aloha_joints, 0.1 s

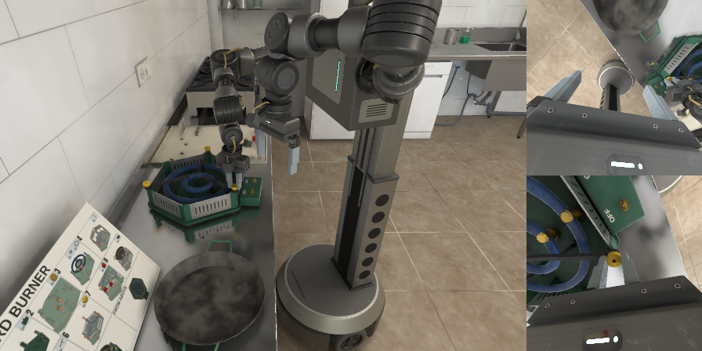R joints 84 -6 -108 80 -72 -3 126, 474 30 123, 0 0 -100, -77 64 0, 25. L joints 132 48 -119 128 -76 23 -172, 418 324 384, 0 0 -100, 38 -93 0, 110. Torso joints 870. Base. Camera 643 986 790, -23 -81 -54, -96 28 -1
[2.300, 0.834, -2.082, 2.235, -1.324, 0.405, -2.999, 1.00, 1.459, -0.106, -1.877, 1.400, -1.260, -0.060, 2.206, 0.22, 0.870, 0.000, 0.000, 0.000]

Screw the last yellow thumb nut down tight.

[2.300, 0.834, -2.082, 2.235, -1.324, 0.406, -2.999, 1.00, 1.458, -0.106, -1.877, 1.401, -1.261, -0.060, 2.207, 0.36, 0.870, 0.000, 0.000, 0.000]
